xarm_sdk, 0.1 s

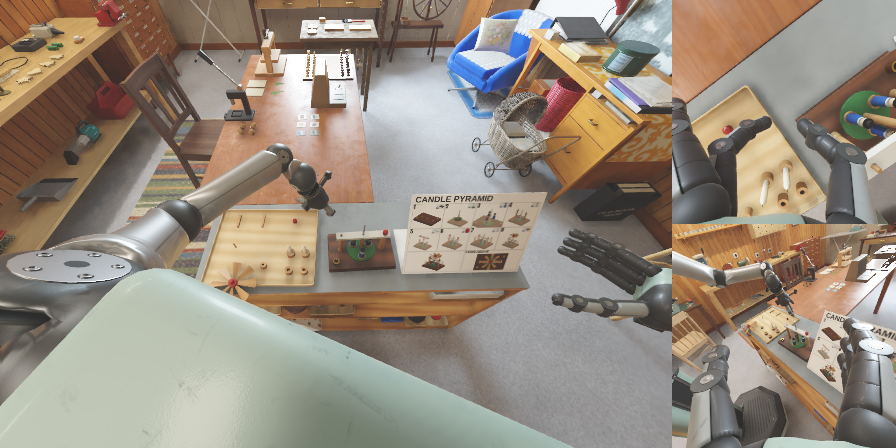R 426 -282 445, 25 93 -27, 94 -30 -14, 126, tips 0 -75 145, 23 74 147, 0 74 147, -23 74 147. L 600 271 132, 30 -9 -95, -28 -96 0, 29, tips 0 24 145, 23 -102 129, 0 -22 146, -23 -103 129. Base. Head 22 56. Camera 120 26 834, 52 21 -83, 38 -93 0
right.set_servo_cartesian([426.0, -282.4, 445.3, -152.2, -72.2, 46.0])
right.set_gripper_position(850)
right.move_thumb(0.0, -75.3, 145.1)
right.move_index(23.0, 73.6, 146.7)
right.move_middle(0.0, 73.6, 146.7)
right.move_ring(-23.0, 73.6, 146.7)
left.set_servo_cartesian([600.0, 271.1, 132.2, 179.8, -18.5, -16.2])
left.set_gripper_position(192)
left.move_thumb(0.0, 24.3, 144.5)
left.move_index(23.0, -102.2, 129.3)
left.move_middle(0.0, -21.9, 146.2)
left.move_ring(-23.0, -102.7, 129.1)
base.move(0.0, 0.0, 0.0)
head.move(22.0, 55.9)

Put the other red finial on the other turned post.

right.set_servo_cartesian([426.0, -282.4, 445.3, -152.4, -72.2, 46.2])
left.set_servo_cartesian([591.7, 315.2, 106.8, 180.1, -18.9, -7.1])
left.set_gripper_position(190)
left.move_thumb(0.0, 24.5, 144.5)
left.move_index(23.0, -102.5, 129.1)
left.move_middle(0.0, -22.0, 146.1)
left.move_ring(-23.0, -102.8, 129.4)
head.move(21.9, 55.7)
